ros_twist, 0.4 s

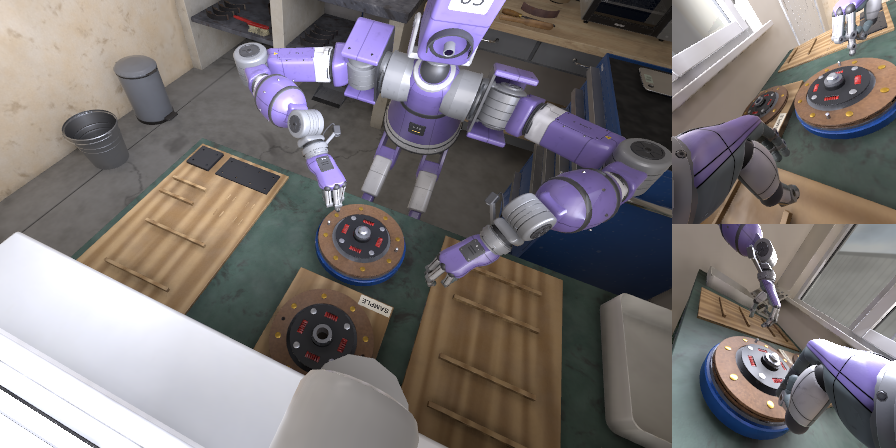R 446 -110 74, 24 27 -93, 61 70 36, 0, tips 21 44 81, 17 49 125, 6 44 74, -10 40 67. L 522 188 72, 0 0 -100, -69 72 0, 43, tips 14 -18 124, 23 -75 126, 6 -76 126, -10 -40 66. Base. Camera 960 51 730, -57 -17 -80, -39 92 7

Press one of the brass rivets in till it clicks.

right_twist: {linear: {x: -0.002, y: -0.003, z: -0.060}, angular: {x: 0.00, y: 0.00, z: 0.00}}
right_gripper: {position: 0.000}
right_thumb: {thumb_x: 0.000, thumb_y: 0.000, thumb_z: 0.000}
right_index: {index_x: 0.000, index_y: 0.000, index_z: 0.000}
right_middle: {middle_x: 0.000, middle_y: 0.000, middle_z: 0.000}
right_ring: {ring_x: 0.000, ring_y: 0.000, ring_z: 0.000}
left_twist: {linear: {x: 0.000, y: 0.000, z: 0.000}, angular: {x: 0.00, y: 0.00, z: 0.00}}
left_gripper: {position: 0.043}
left_thumb: {thumb_x: 0.000, thumb_y: 0.000, thumb_z: 0.000}
left_index: {index_x: 0.000, index_y: 0.000, index_z: 0.000}
left_middle: {middle_x: 0.000, middle_y: 0.000, middle_z: 0.000}
left_ring: {ring_x: 0.000, ring_y: 0.000, ring_z: 0.000}
cmd_vel: {linear: {x: 0.000, y: 0.000}, angular: {z: 0.000}}
